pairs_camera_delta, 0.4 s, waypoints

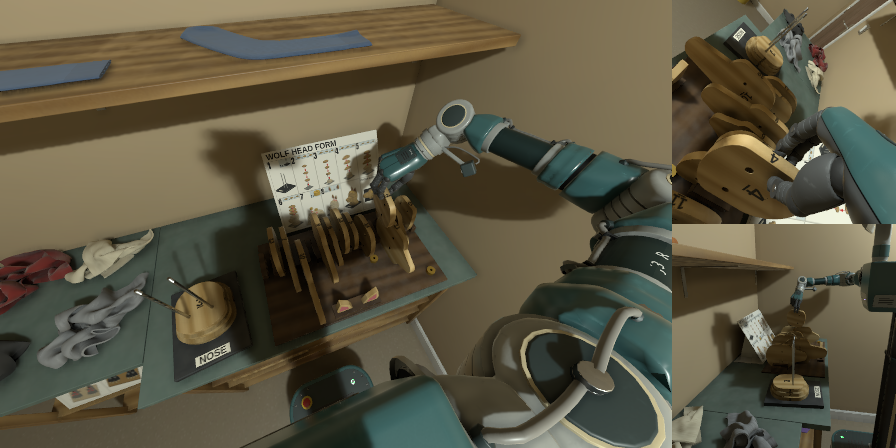R 134 -86 607, -15 47 87, -94 22 -28, 11, tips 16 34 124, 23 61 125, 6 60 125, -10 43 56, -22 42 51. Base. Head -20 53. Camera 719, 0 -60 -80

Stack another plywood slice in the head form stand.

position x=-29 y=-2 z=-37 rotation rx=+8.3 ry=+21.3 rz=-15.4 grip=-11 thumb thumb_x=+2 thumb_y=+18 thumb_z=-7 index index_x=-1 index_y=-9 index_z=-3 middle middle_x=+0 middle_y=-9 middle_z=-4 ring ring_x=+0 ring_y=+0 ring_z=+0 little little_x=+1 little_y=-1 little_z=+1 | base forward=+0 left=+0 turn_left=+0.0 | head pan=+0.1 tilt=-0.1
